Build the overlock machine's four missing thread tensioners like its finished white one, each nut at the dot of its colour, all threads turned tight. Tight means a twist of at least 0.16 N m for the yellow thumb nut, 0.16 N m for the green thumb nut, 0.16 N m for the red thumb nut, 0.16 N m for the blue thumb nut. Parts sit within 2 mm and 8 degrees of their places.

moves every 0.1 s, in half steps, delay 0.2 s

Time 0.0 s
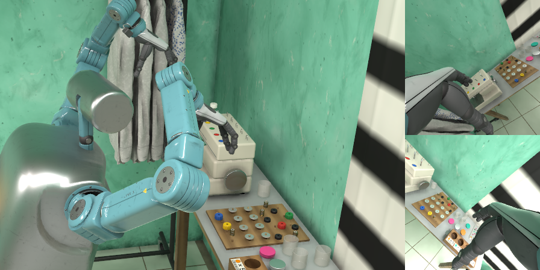C523 R515659583500600500594500535096t515488623i521606624m504606625e500648512 L474640677500600500406500465096t515512623i521394624m504394625e420640713

hold
R500498500 L500496500
R498490499e506496505 L498490499e498492499
R496480499e509492508 L496480499e494482498
R496470499e506482508 L494472498e493472496
R497462500501500498500e502474507 L496464499501500498500e494466495
R498456499e499468507 L498456499e495460493
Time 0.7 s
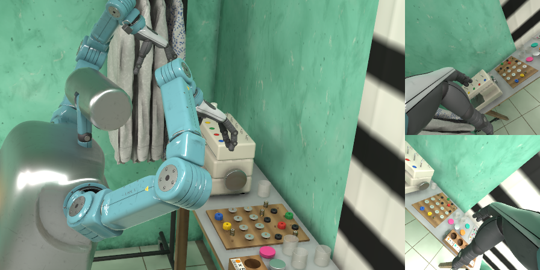C523 R515656583500600500594500535096t515488623i521606624m504606625e501647513 L474637677500600501406500465096t515512623i521394624m504394625e420639713

R498450499e498464509 L498448499e498456490
R498446499e495460512 L500446500e499454489
R500448500e494460508 L500450500e498456490
R500454500e493460505 L500454500e495458493
R500458500e492460504 L500458500e494460495
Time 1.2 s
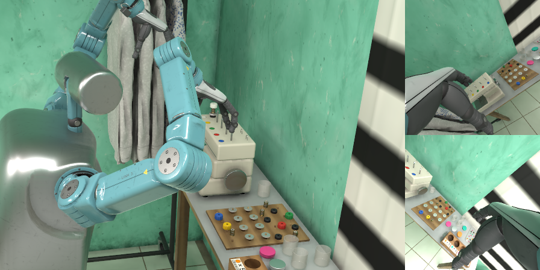C523 R514643583501600500594499535096t515488623i521606624m504606625e500638515 L473624677501600501406501466096t515512623i521394624m504394625e419628711

R500458500e492462504 L500458500e494460495
R502456501e493462505 L500456500e495460493
R500458500e492462504 L500458500e497460495
R500458500e493462502 L500456500e497460495
R500456500e492460504 L500454500e495458493
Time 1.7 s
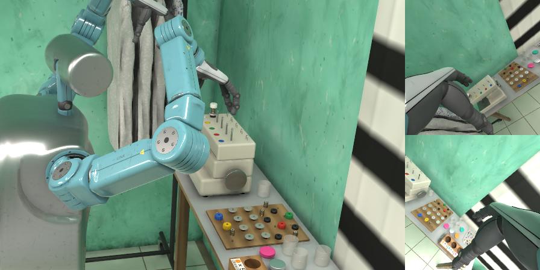C523 R514632583501600500594499535096t515488623i521606624m504606625e498628516 L473614676501600501406501466096t515512623i521394624m504394625e418617709

R500458500e492460504 L502458501e495460493
R500460500e493464502 L502462501e495464496
R502458501e493464505 L502460501e497462495
R502458501e493464505 L500458500e497462495
R500462500e495464503 L500460500e498462496
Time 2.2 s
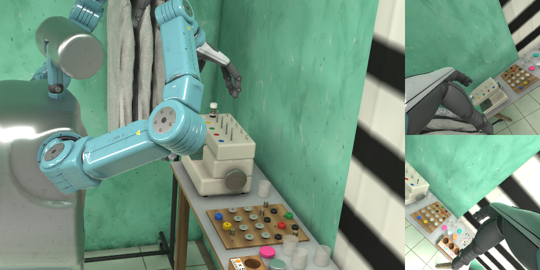C523 R514620583501600500594499535096t515488623i521606624m504606625e496618517 L473602677501600501406501466096t515512623i521394624m504394625e417606707

R500460500e495462503 L501460498e498460496
R502456501e493460505 L503456500e497458495
R502456501e493460505 L502456501e497458495
R500456500e495462506 L502456501e497458495
R503456500e496462505 L502456501e498458493
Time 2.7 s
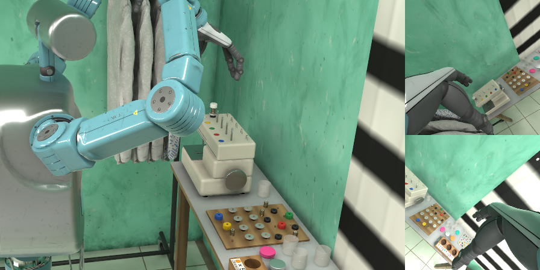C523 R514609583501600500594499535096t515488623i521606624m504606625e495608518 L473590677501600501406501466096t515512623i521394624m504394625e416595705

R503458500e496462505 L502458501e498460496
R503458500e498462506 L502458501e498460496
R502456501e498462509 L503456500e500458494
R500460500499500502500e499464507 L503458500499500502500e498458496
R500468500e499466502 L502466501e496462502
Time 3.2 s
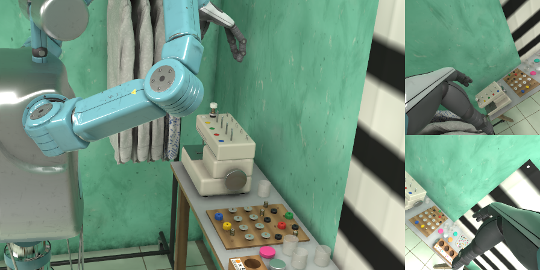C523 R515599583501600500594499535096t515488623i521606624m504606625e494598519 L474580677501600501406501466096t515512623i521394624m504394625e416585704

R502476501e498474499 L502476501e496472502
R502484501e498484499 L502486501e499484502
R503494500
hold
hold
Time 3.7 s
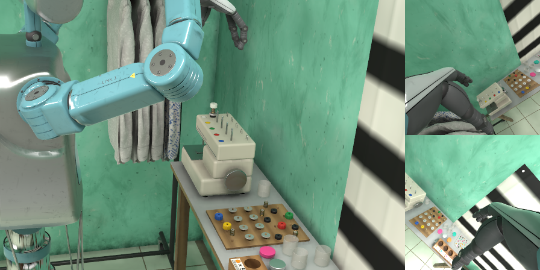C523 R515591583500600500594500535096t515488623i521606624m504606625e493591520 L474572677500600500406500466096t515512623i521394624m504394625e415576704

hold
hold
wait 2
L503502500
L505508497502504501500
L508514496502508504500
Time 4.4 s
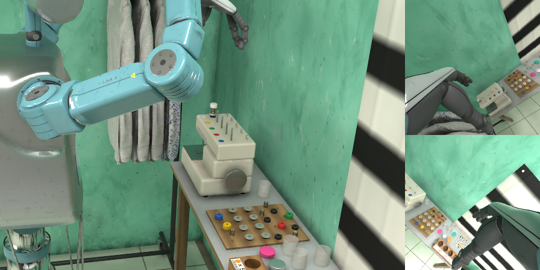C523 R515591583500600500594500535096t515488623i521606624m504606625e493590520 L474572677500600500406500466096t515512623i521394624m504394625e415576704

L514522496503510505500
L517528496503512505500e520520504
L519536493502516507500e523526507
L522542490504518508500e527528505
L525548489505522509500e530532505
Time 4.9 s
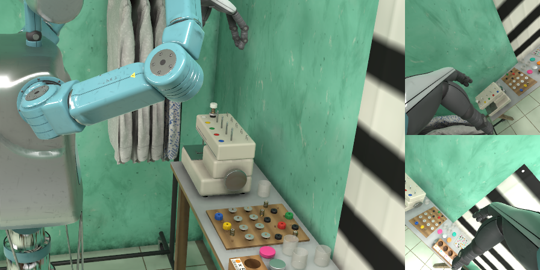C523 R515591583500600500594500535096t515488623i521606624m504606625e493590520 L477577676497600503404498472096t515512623i521394624m504394625e418579704

L526556488504526511500e532540506
L527564486502528510500e530544507
L526568485502530510500e533550507
L524574484501532511500e535556506
L522580480501534511500e533560504
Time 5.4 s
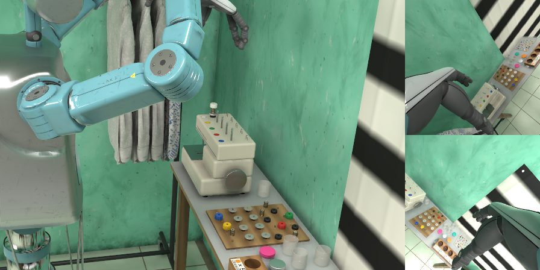C523 R515591583500600500594500535096t515488623i521606624m504606625e493591520 L483590673489599507401490493096t515512623i521394624m504394625e425588706

L521586478499536510500e529570506
L517588477498538509500e527576505
L515592476495540509500e526582501
L509594474494542508500e521588500
L505598473493542505500e515592497
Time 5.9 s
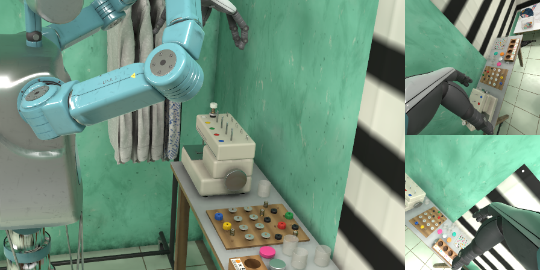C523 R515591583500600500594500535096t515488623i521606624m504606625e493591520 L489612668483598512405481524096t515512623i521394624m504394625e434605707

L500600472490540502500e508598496
L496598471487540502500e501600493
L489598470486538501500e495604488
L485596469486538498500e486604486
R500500500 L479596469484536497500e477606483
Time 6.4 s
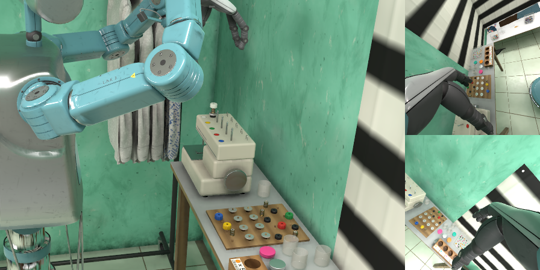C523 R515591583500600500594500535096t515488623i521606624m504606625e493591520 L490637661484598511422480559096t515512623i521394624m504394625e437630707

L475594471482532493500e467604480
L471590473482530493500e457602477
L467588474481526492500e449598473
L463586479482522490500e441594471
L462586483485520490500e432588469
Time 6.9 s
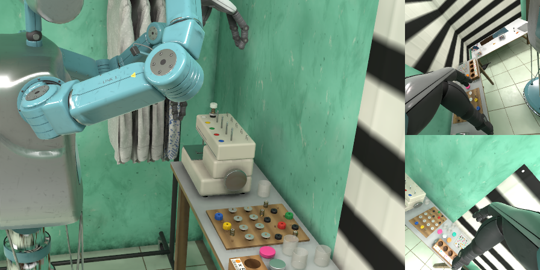C523 R515591583500600500594500535096t515488623i521606624m504606625e493590520 L484662653490600501444494582096t515512623i521394624m504394625e430657702

L458586491486516491500e426580467
L456586497489512491500e419574466
L452586501492508491500e413564463
L448584506494506492500e409554462
L443582509497504495500e406546463
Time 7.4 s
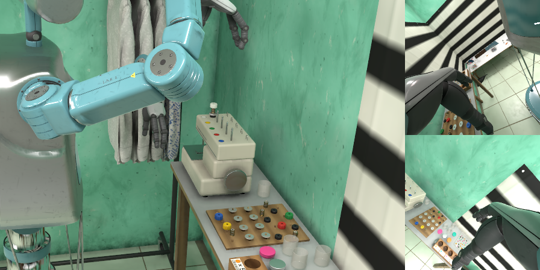C523 R515591583500600500594500535096t515488623i521606624m504606625e493590520 L474685649499599488458510590096t515512623i521394624m504394625e412680693

L437582512501502496500e404536461
L433578514504502495500e404526461
L430572515e406518463
L426568516506502500500e407510464
L423564517508502499500e411502467
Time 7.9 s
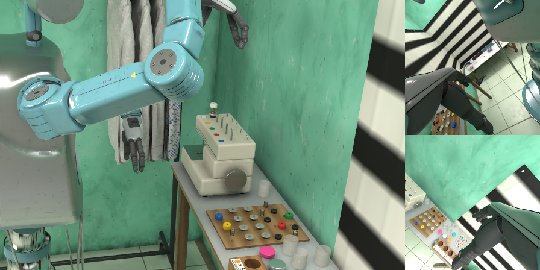C523 R515591583500600500594500535096t515488623i521606624m504606625e493590520 L459706651504599486462515591096t515512623i521394624m504394625e386691683

L422558515510504501500e413494466
L422552515509504502500e419488469
L421546517510504503500e424484470
L422540515510504503500e428482474
L425534515510504503500e434478476
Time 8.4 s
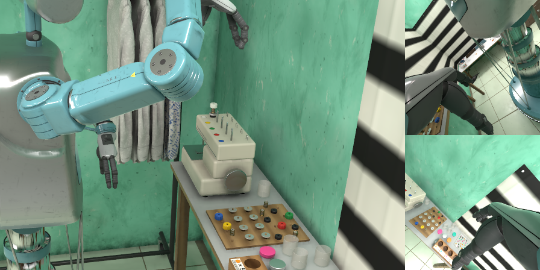C523 R515591583500600500594500535096t515488623i521606624m504606625e493590520 L441721655505599491464510593096t515512623i521394624m504394625e363691674

L427530515509506505500e441476477
L432524513510506506500e447474479
L436520511510506506500e453474481
L441516511509506505500e459476484
L450512510507504504500e465478486
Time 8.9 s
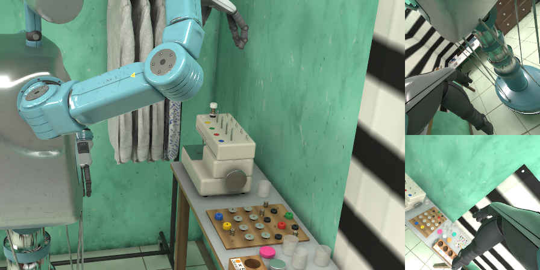C523 R515591583500600500594500535096t515488623i521606624m504606625e493590520 L419732660501600501468500595096t515512623i521394624m504394625e346685667

L457510508506504505500e471480488
L462508507505504504500e476482491
L469504505503504503500e482486493
L479502503503502503500
L487502502
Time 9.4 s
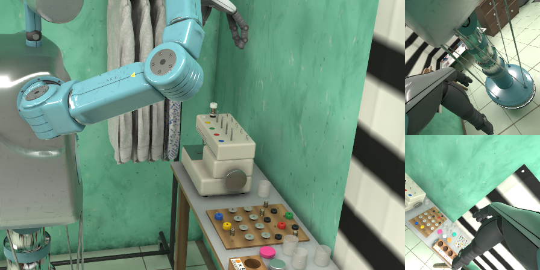C523 R515591583500600500594500535096t515488623i521606624m504606625e493590520 L407735662498600507472493596096t515512623i521394624m504394625e337679664

hold
hold
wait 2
Ri499500500m500490500
Ri497500500m500466493
Ri495500500m501445471
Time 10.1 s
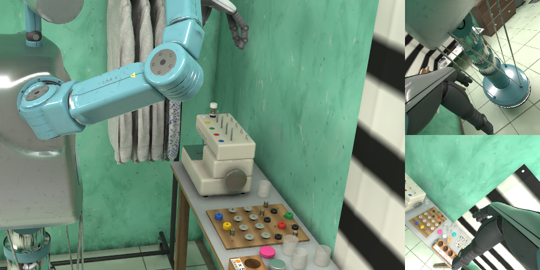C523 R515591583500600500594500535096t515488623i521606624m504606625e493590520 L403735663497600508473491596096t515512623i521394624m504394625e335678663

Ri495500500m502451457
Rm502473461
hold
Rm500498492
Rm500499495
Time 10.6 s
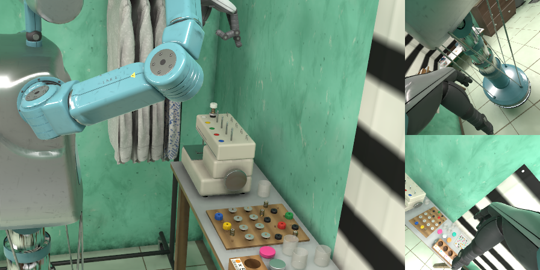C523 R515591583500600500594500535074t515488623i516605624m505548591e493590520 L403735663497600508473491596096t515512623i521394624m504394625e335678663

hold
R500502500
R502504501502498501500m500500499
R503510503500494503500
R505514504502492504500e510520503
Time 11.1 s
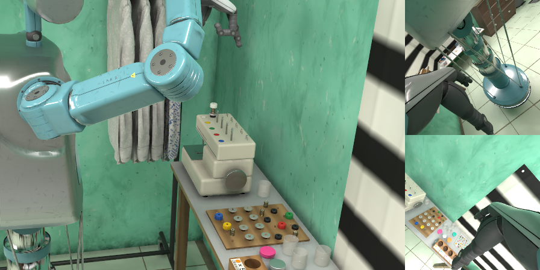C523 R515591583500600500594500535072t515488623i515605624m506543575e493590520 L403735663497600508473491596096t515512623i521394624m504394625e335678663

R507518504503490505500e513528503
R507524504505490507500e514536499
R509530502505488507500e514538499
R510532503506486508500e514544496
R512536502508484509500e514550496
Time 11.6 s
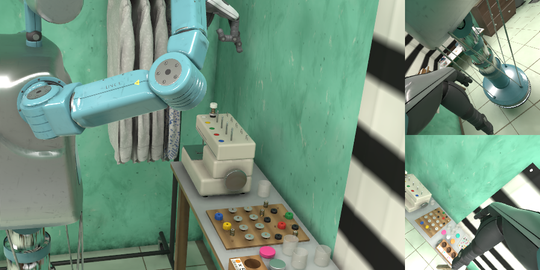C523 R516595584496600502591503541072t515488623i515605624m506544575e496596520 L403735663497600508473491596096t515512623i521394624m504394625e335678663

R513540500511482509500e514556496
R515546497511482509500e512566495 Le502500501
R515548494514484509500e509572492
R516552490514486509500e505576488
R519554484514486509500e500576487
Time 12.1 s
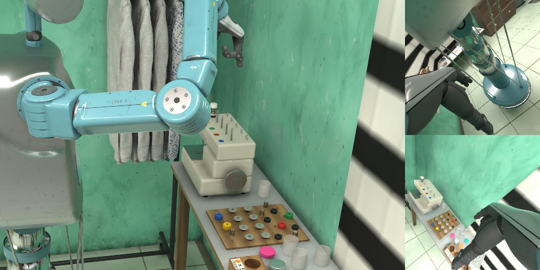C523 R519604585488599508584506553072t515488623i515605624m506544575e499610519 L403735663497600508473491596096t515512623i521394624m504394625e335678663

R520556480516488509500e494578485
R519562474516490509500e489582483
R520564467516492506500e483584480
R519568461515494504500e477582475
R519570456515498504500e469580471
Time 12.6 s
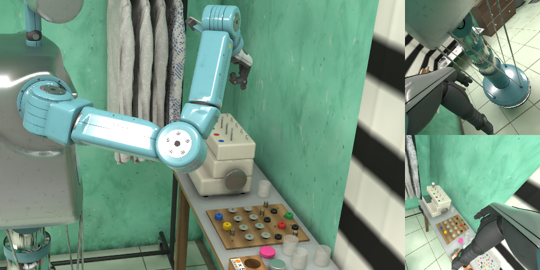C523 R523618582479596519577504564072t515488623i515605624m506544575e499631515 L403735663497600508473491596096t515512623i521394624m504394625e335677663

R517572449513500503500e460578469
R516572440512504502500e455574467
R511574434508506499500e449570465
R507576430507508498500e443564462
R503574424504508498500e438556461
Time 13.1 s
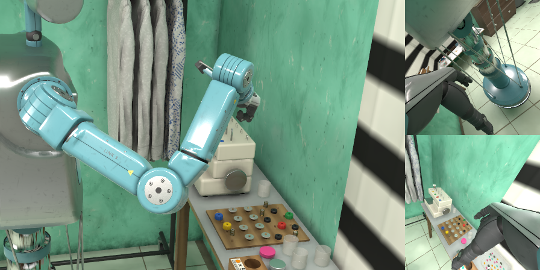C523 R528638569475591533575497566072t515488623i515605624m506544575e490652508 L403735663497600508473491596096t515512623i521394624m504394625e335678663

R500570419500510497500e436548462
R496568415497512495500
R490564413494512495500
R484558413490512494500
R481552414488512493500e431516460
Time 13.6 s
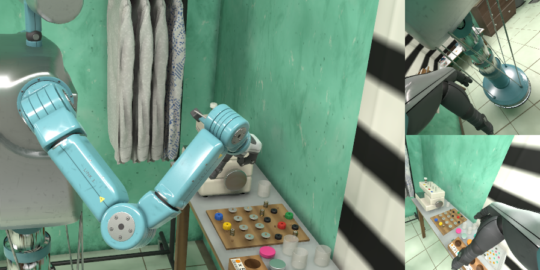C523 R529656549481591538580492559072t515488623i515605624m506544575e473666498 L403735663497600508473491596096t515512623i521394624m504394625e335678663

R480546415485510493500e433508459
R477538415484508494500e437502463
R475532418484508494500e440498465
R473526423481508495500e443494468
R475520427481506495500e448488472
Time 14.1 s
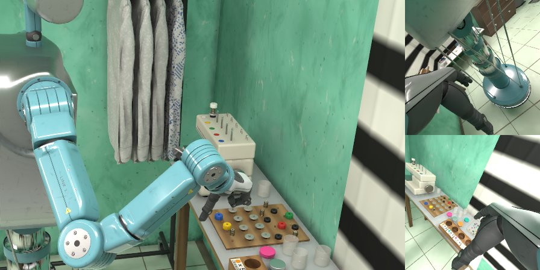C523 R525670525490595530585493551072t515488623i515605624m506544575e455670487 L403735663497600508473491596096t515512623i521394624m504394625e335678663

R477514434481504495500e452484473
R478510439481504495500e458484475
R478506448483504496500e463486479
R481504455484502497500e469484481
R484502460486502498500e473484485
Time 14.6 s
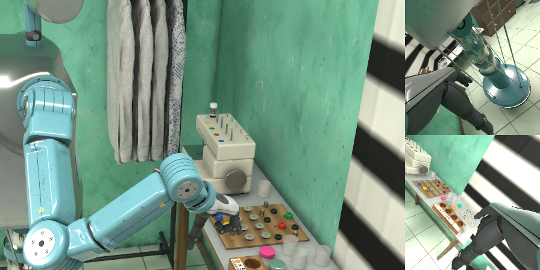C523 R519675506497599514588496548072t515488623i515605624m506544575e441668480 L403735663497600508473491596096t515512623i521394624m504394625e335678663

R487500466488500498500e479486488
R489498473491500498500e482488490
R491498482491500498500e486492491
R495498488e492492494
R498500493497500500500
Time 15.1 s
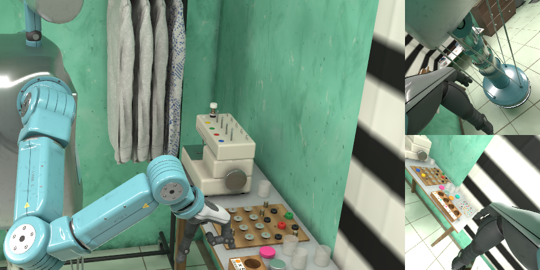C523 R515675495500600503588499547072t515488623i515605624m506544575e435665476 L403735663497600508473491596096t515512623i521394624m504394625e335678663

hold
hold
hold
B501501501
B505506506
B512515513
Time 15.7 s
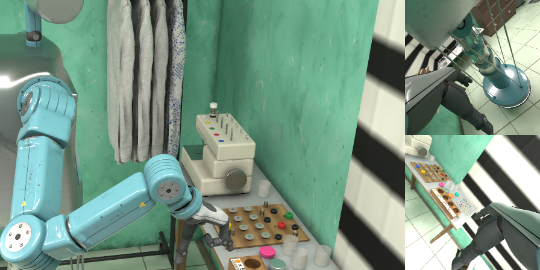C523 R514675494500600500588500547072t515488623i515605624m506544575e433664475 L403735663497600508473491596096t515512623i521394624m504394625e335678663

B520524521
B526531527
B531538533
B535544538
B538548542
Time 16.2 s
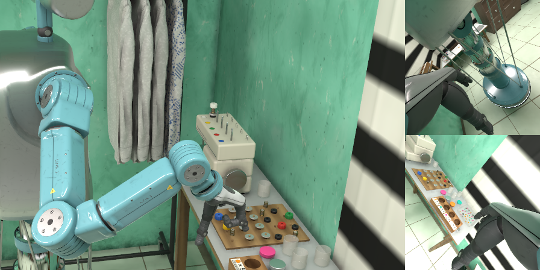C523 R525675517500600500585500553072t515488623i515605624m506544575e444664490 L402735678496600508466491594096t515512623i521394624m504394625e335678671

R499498504 B540551545
B541552545
B540551545
B538548543
B536545540
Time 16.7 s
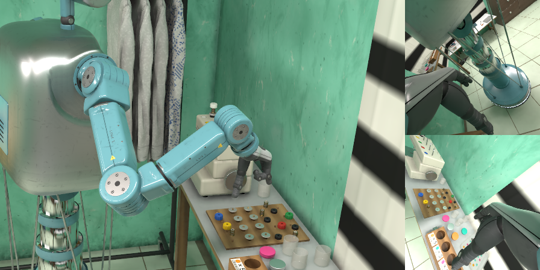C523 R545675573500600500575500566072t515488623i515605624m506544575e469663531 L397735711495600507451491587096t515512623i521394624m504394625e332678693

B532540535
B527533529
B521526523
B515518516
B508509509
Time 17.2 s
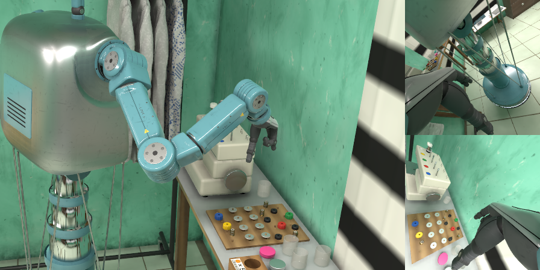C523 R554675621500600500565500576072t515488623i515605624m506544575e485663571 L389735738494600506440491580096t515512623i521394624m504394625e326678711

hold
hold
hold
hold
hold
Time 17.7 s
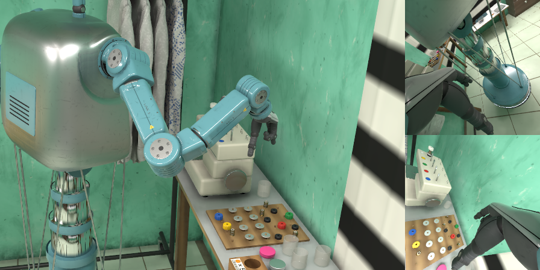C523 R555675628500600500563500577072t515488623i515605624m506544575e488664580 L387735741494600507438491578096t515512623i521394624m504394625e325678715

hold
hold
R512524505500502500500t500502501i500492502
R524548509500504500500t500507502i500487502
R537572512500506500500t500512501i500484497
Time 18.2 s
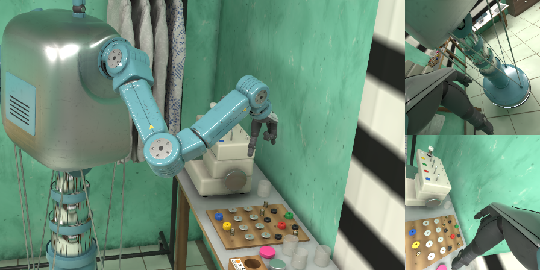C523 R556675628500600500564500577072t515488623i515605624m506544575e488664580 L387735742494600506438491578096t515512623i521394624m504394625e325678715

R545588515500506500500t500512501i500488494
R547594516500506500500t500510500i500490487
R547596516500506497500i501489485
R548596517500508497500t500503497i501489489
R548596517501508498500t500506492i501490495
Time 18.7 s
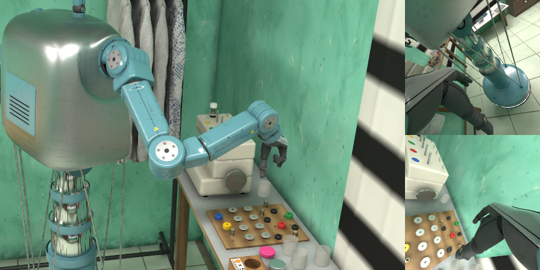C523 R566696632499600500567501574045t515503625i515582616m506544575e489667584 L387735742494600506438491578096t515512623i521394624m504394625e325678715

R550594516501508498500t501511484i501492499
R550594516501506498500t501510484
R548596517498506499500t500509489
R547594516498508499500t500509495
R542586515500508497500t500505500i500499500
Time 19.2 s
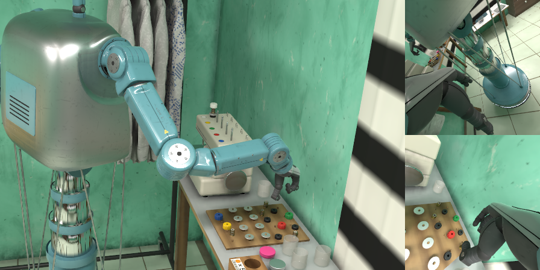C523 R579721636499600500572500570026t516516609i517569608m506544574e495672593 L387735742494600506438491578096t515512623i521394624m504394625e325678715

R538574514501506498500t500502499i501495498m500500498
R529558512t500498500i500499500m501500500
R522542508498504499500t501504499i500501500m500500501
R515528504t501505498i500498499m500500499
R509518502t501502500i500501501m499500500
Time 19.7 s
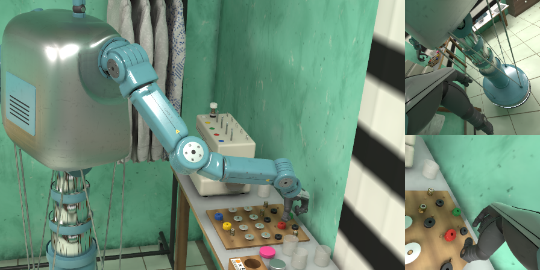C523 R588741640499600500575500566019t516521607i518566607m506543574e503676608 L387735742494600506438491578096t515512623i521394624m504394625e325678715

Rt500501500i500499500
R502502501i500502501m500500501
hold
hold
R502502501
R500504506
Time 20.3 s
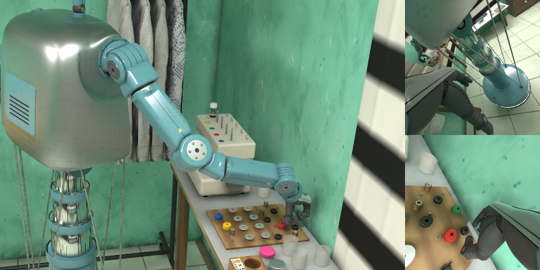C523 R590744640500600500576500565016t517525606i518568608m506543574e506676612 L387735742494600506438491578096t515512623i521394624m504394625e325678715

R502506510
R502506510
R502506510
R502508507
R500510503
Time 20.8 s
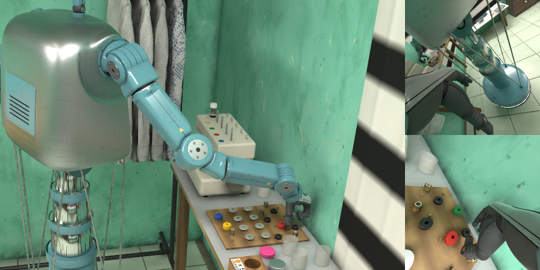C523 R590745642500600499576500565016t517525606i518568608m506543574e506676614 L387735742494600506438491578096t515512623i521394624m504394625e325678715

R499512502
R499512502
R500512500
R501510498
R501508498
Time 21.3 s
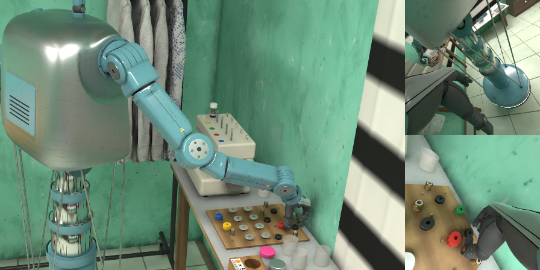C523 R590748643500600500576500565016t517525606i518568608m506543574e507676616 L387735742494600506438491578096t515512623i521394624m504394625e325678715

R500504500
R500504500
hold
R500502500
R500502500
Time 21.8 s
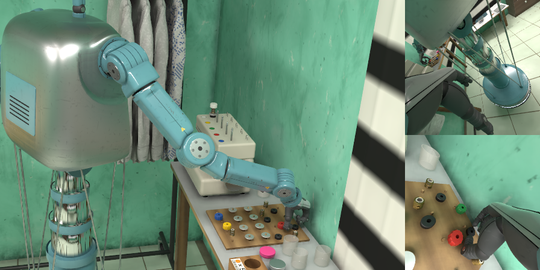C523 R590750643500600500576500565016t517525606i518568608m506543574e508676617 L387735742494600506438491578096t515512623i521394624m504394625e325678715

R500504500
hold
R500504500
R500504500
R500504500
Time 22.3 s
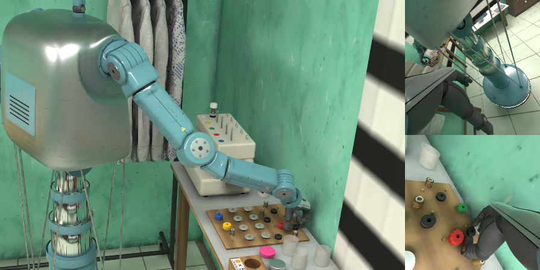C523 R590750643500600500576500565016t517525606i518568608m506543574e508676618 L387735742494600506438491578096t515512623i521394624m504394625e325678715

R500504500
hold
R499504502
hold
R500504500
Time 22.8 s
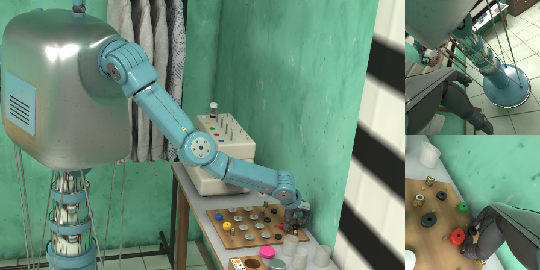C523 R590751643500600500576500565016t517525606i518568608m506543574e508676618 L387735742494600506438491578096t515512623i521394624m504394625e325678715

R500506500i499501500
hold
R500500500500500500500
Ri499502501
hold
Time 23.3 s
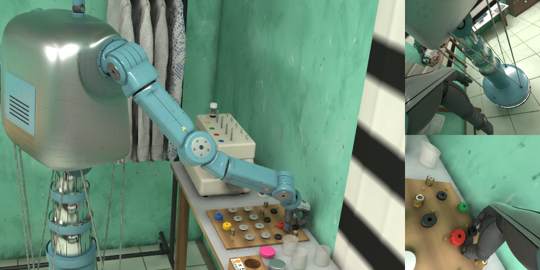C523 R590752643500600500576500565016t517525606i517568607m506543574e509676619 L387735742494600506438491578096t515512623i521394624m504394625e325678715

hold
Ri499501501
hold
R500500497i500500501
Rt500503499i500498499m500500499
R501500498t501506499i501495498m500500497
R503500500t501507498i501493497
Ri501495499m500500497
